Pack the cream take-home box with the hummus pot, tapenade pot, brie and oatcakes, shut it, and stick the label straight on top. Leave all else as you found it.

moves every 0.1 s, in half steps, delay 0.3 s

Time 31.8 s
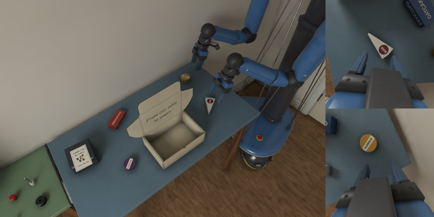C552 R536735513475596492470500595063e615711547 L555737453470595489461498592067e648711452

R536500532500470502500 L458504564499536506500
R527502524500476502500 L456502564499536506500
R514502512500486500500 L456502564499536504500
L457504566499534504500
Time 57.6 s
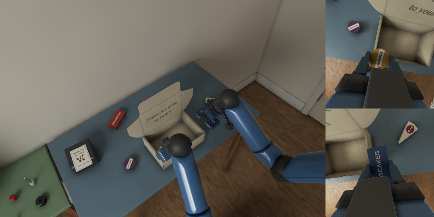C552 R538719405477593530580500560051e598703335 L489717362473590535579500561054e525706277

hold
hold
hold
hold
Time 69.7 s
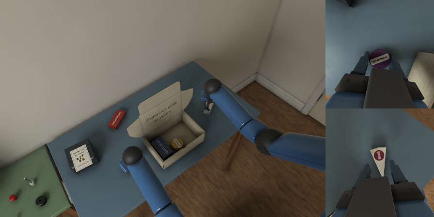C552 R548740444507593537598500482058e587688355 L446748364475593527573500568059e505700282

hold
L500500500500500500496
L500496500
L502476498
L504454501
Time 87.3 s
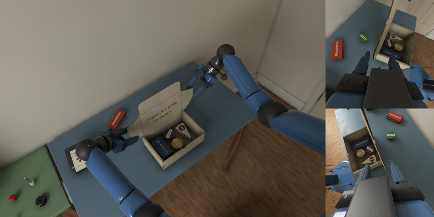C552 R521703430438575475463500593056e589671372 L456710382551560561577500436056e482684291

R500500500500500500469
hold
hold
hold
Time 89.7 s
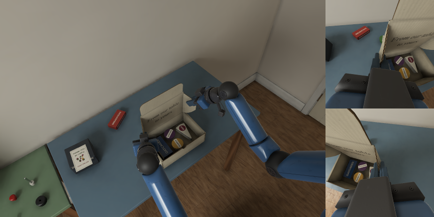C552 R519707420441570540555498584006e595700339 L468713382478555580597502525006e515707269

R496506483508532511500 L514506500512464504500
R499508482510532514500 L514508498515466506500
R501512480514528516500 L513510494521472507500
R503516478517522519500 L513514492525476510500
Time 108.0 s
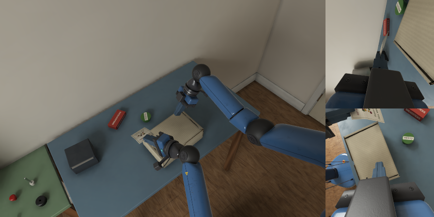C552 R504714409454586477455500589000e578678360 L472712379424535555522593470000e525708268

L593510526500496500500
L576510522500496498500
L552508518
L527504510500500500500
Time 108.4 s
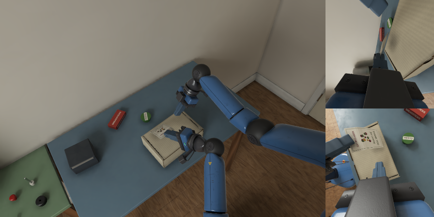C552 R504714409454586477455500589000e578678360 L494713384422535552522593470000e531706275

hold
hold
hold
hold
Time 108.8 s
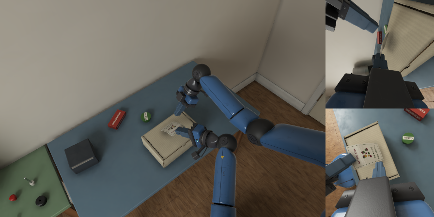C552 R504714409454586477455500589000e578678360 L504715388421535551523593471000e535704280

hold
R485506492 L500514500500498500500
R466514483 L500528500
R447524474 L500534498
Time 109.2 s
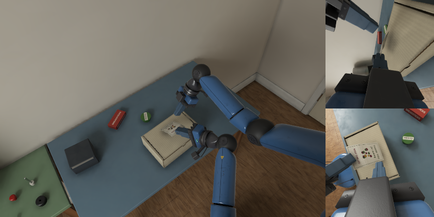C552 R504714409454586477455500589000e578678360 L504715388422535551523593471000e535704280

R440530469 L503536496
R450538472 L503532496
R466544483 L503522496
R483542491 L502512498
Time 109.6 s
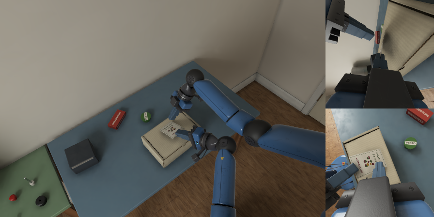C552 R496718405454586476455500589000e574677358 L504721388421535550523593471000e535704280

R496534497 L502504500500500498514
R500524500
R502516500
R500510500
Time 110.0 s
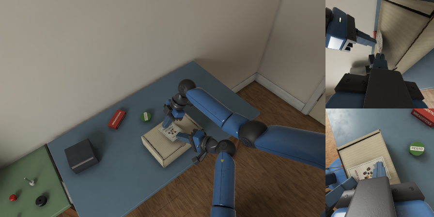C552 R489727401454586476455500589000e570675356 L504725387421536550523593471000e535704279

hold
hold
hold
hold
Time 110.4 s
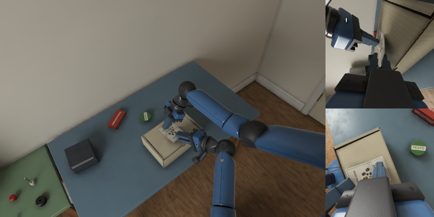C552 R489729401454586477455500589000e570675356 L504725387421536550524593471014e535704279

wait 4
L498502502
L497502504
hold
L498502502
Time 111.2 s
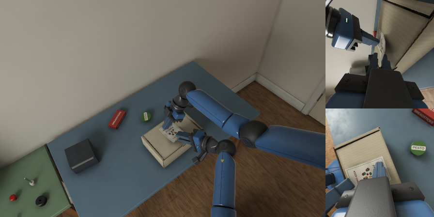C552 R489729401454586477455500589000e570675356 L504725387421536550524593471014e535704279

hold
L498500498
L501498480498500502500
R502508498 L501496456498500502526
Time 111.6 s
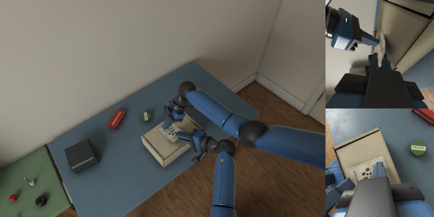C552 R489729401454586477455500589000e570675356 L504725387421536550524593471014e535704279

R507496493 L490488434
R515484482 L482476422
R523486467 L475466415
R531500458 L471462415
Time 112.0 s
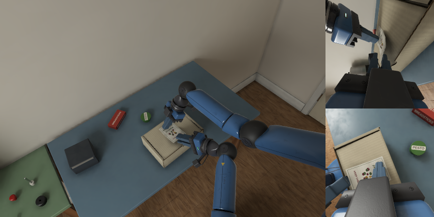C552 R489729401454586477455500589000e570675356 L504725382421536550523593470014e535706275

R523514471 L474470429
R510520489 L481480453
R500516500 L489490478
R500508500 L497498495
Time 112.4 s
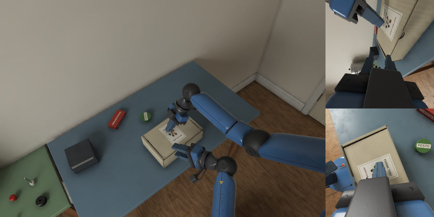C552 R494728395454586477455500589000e575684350 L500718364422536550524593470040e531711258

R505496493
R513484482
R523486469
R530500460
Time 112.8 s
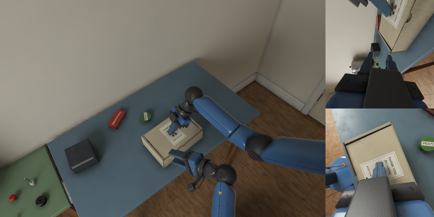C552 R495729394454586477455500589000e577686349 L497715357421536550523593470040e530711251

R523516471
R508520489
R500516498
R500510500
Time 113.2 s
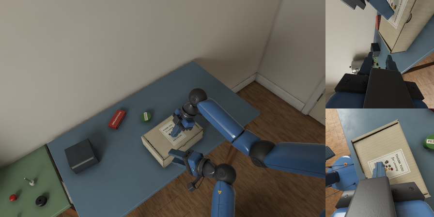C552 R500728388454586477455500589000e581692344 L497716358421536550523593470040e530711252

hold
hold
R502486502500500500530 L500500502500500500520
R507460509500500500540 L500500502500500500540
R526440528500500500540 L500500500500500500540
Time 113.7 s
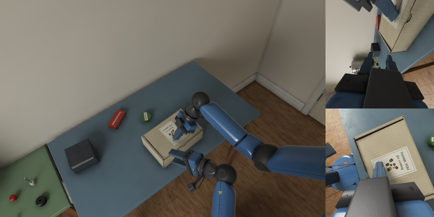C552 R501730386454586477455500589000e582693343 L497715358421536550523593471040e530711252

R550436546498500500540 L500498498500500500540
R564442558498500500540 L500498498500500500540
R565450563500500500540 L502500500500500500529
R553464551500498500538
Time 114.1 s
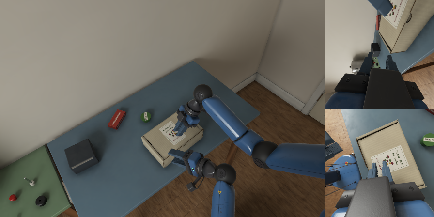C552 R505721391454586477455500589024e582692345 L497716358421536550523593470048e530711252

R537476534 L500500500
R520488517500500498500
hold
hold
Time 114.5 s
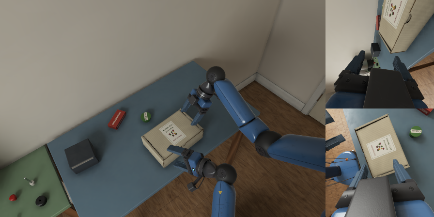C552 R518711403454585476454500589082e586688353 L497716358421536550523593470084e530711252

hold
hold
hold
hold
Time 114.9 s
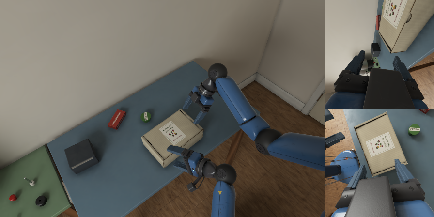C552 R519710404454586476454500589084e586687355 L497715358421536550523593470084e530711252

L500498498
hold
hold
hold
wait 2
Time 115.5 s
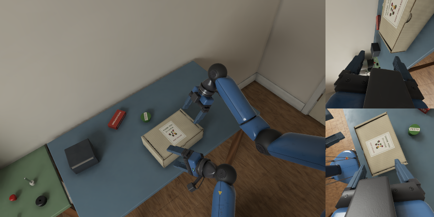C552 R519710404454586476454500589084e586687355 L497715357421536550523593471084e530711251

hold
hold
hold
hold
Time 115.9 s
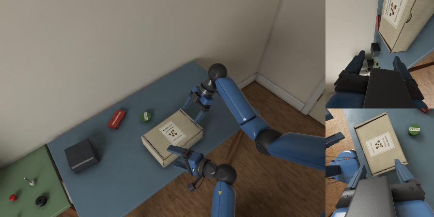C552 R519710404454586476455500589084e586687355 L497715358421536550523593470084e530711251

hold
hold
hold
hold
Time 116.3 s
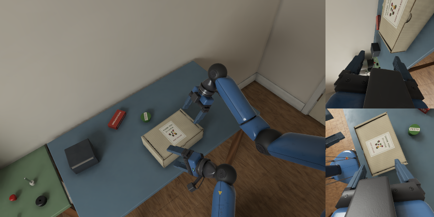C552 R519710404454586476454500589084e586687355 L497715358421536550523593470084e530711251

done
